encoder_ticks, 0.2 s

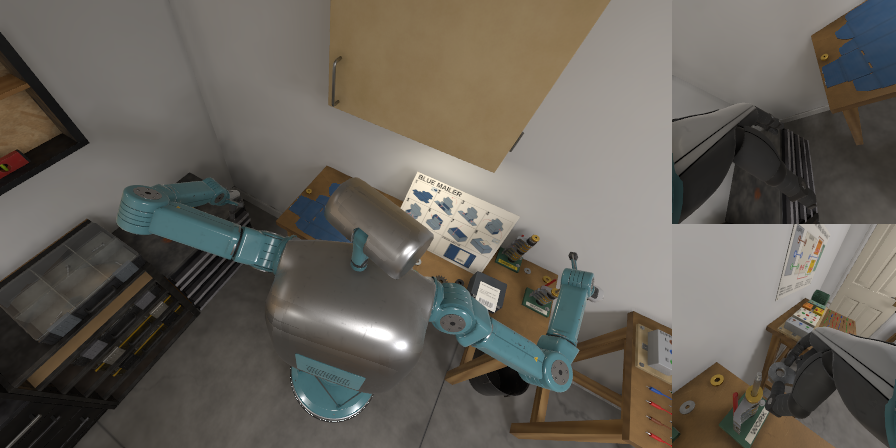R joints -20 64 38 93 31 -75 92, 362 -722 204, 40 -4 -92, -11 -99 0, 17, tips 17 25 107, 18 67 108, 7 45 62. L joints 32 121 -64 122 79 -26 37, 285 525 192, -17 -4 -98, -95 -26 17, 96, tips 15 12 123, 21 -106 124, 4 -106 125. Torso joints 372. Base. Camera -275 -22 1149, 55 14 -82, 30 -95 4
1815,2772,2480,3106,2403,1190,3096,17,17,25,107,18,67,108,7,45,62,2413,3430,1324,3442,2945,1756,2474,96,15,12,123,21,-106,124,4,-106,125,372,0,0,2048

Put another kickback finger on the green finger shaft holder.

1831,2782,2457,3094,2406,1196,3105,2,18,39,101,20,53,101,7,44,63,2413,3429,1325,3441,2945,1755,2474,96,15,12,123,21,-106,124,4,-106,125,372,0,0,2048
